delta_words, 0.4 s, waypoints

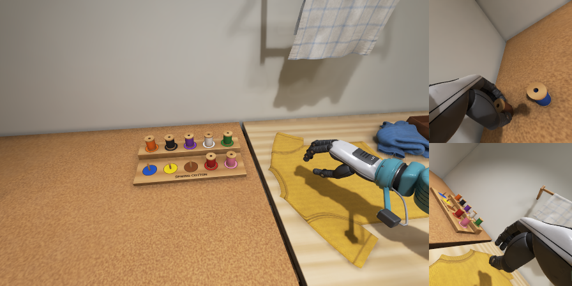R 260 362 343, -33 81 49, -46 -59 67, 24, tips 15 27 124, 21 66 125, 4 66 125. L -806 430 181, 0 100 0, 70 0 -71, 24, tips 15 -28 124, 21 -67 125, 4 -67 125. Base. Head 0 40. Camera 1259, 0 64 76, 100 0 0

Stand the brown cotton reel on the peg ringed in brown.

R open 1t500499500i500500500m500500500 L up 13 close 15t501490498i500508498m500504499 B500500500
